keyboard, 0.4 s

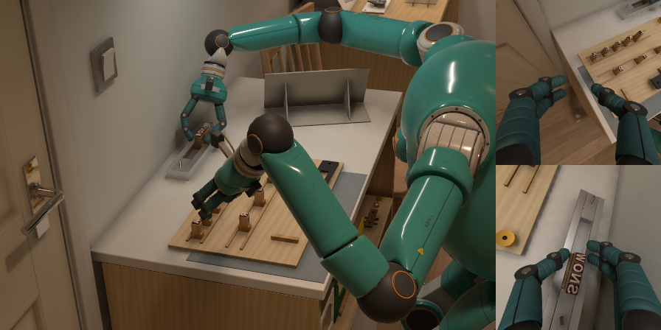R -155 898 1753, -23 79 -57, -96 -26 3, 25, tips 0 -22 145, 12 20 147, -12 21 147. L -86 763 1226, -41 79 46, 75 0 66, 38, tips 0 28 145, 12 -27 146, -12 -27 146. Base. Camera 943, -2 49 87, 100 4 0

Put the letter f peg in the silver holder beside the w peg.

R> d2 r27 s12
